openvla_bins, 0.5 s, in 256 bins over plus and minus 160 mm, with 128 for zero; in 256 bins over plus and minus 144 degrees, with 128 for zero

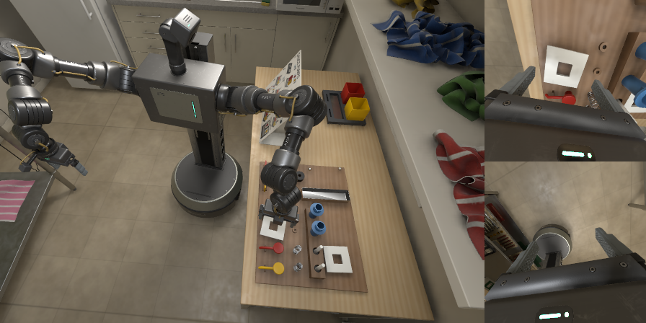R -666 29 914, -2 55 84, -97 -20 11, 110. L 129 221 893, -2 54 84, 97 23 -13, 110. Base. Camera 949, 2 -55 -84

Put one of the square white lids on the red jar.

128 128 128 128 128 128 255 126 135 134 128 128 128 254 128 128 128
